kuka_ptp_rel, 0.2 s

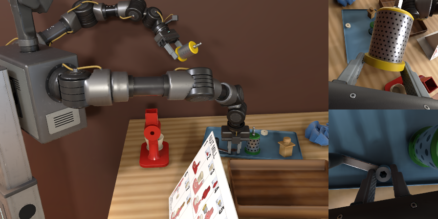R joints 89 39 -124 57 -44 21 77, 655 -438 25, 19 17 -97, 66 -75 0, 27. L joints 115 -2 -105 61 -35 36 102, 626 -162 404, 9 -71 -70, -98 -18 5, 64. Torso joints 762. Base. Camera -409 -1165 769, 62 67 -40, 72 -69 -4

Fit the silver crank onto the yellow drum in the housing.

R: PTP_REL {A1 0.82, A2 0.18, A3 0.06, A4 0.45, A5 -0.75, A6 0.07, A7 -0.01}
R: GRIP(0.4)
L: PTP_REL {A1 -0.10, A2 0.11, A3 -1.95, A4 -0.13, A5 4.57, A6 1.75, A7 2.31}
L: GRIP(54.3)
SET_torso({t1 -1.2})
